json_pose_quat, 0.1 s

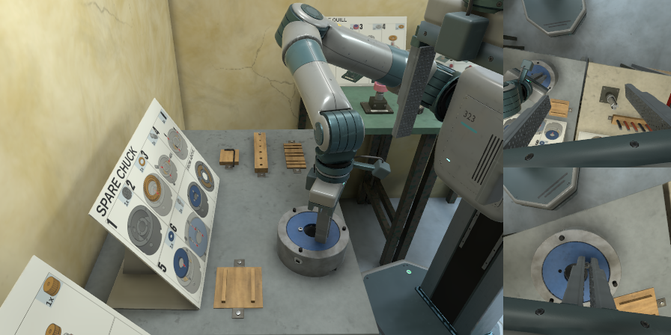R 535 23 79, 0 0 -100, 70 72 0, 9. L 527 222 414, 0 0 -100, 0 100 0, 128. Base. Camera 846 473 648, -25 -76 -59, -95 32 0
{"right": {"position": [0.535, 0.023, 0.079], "rotation": [0.002, -0.377, -0.926, 0.000], "gripper": 0.009}, "left": {"position": [0.527, 0.222, 0.414], "rotation": [0.001, 0.001, -1.000, 0.000], "gripper": 0.128}, "base": [0.000, 0.000, 0.000]}

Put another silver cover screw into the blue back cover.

{"right": {"position": [0.536, 0.022, 0.078], "rotation": [-0.002, -0.664, -0.747, 0.000], "gripper": 0.000}, "left": {"rotation": [0.001, 0.001, -1.000, -0.001]}}
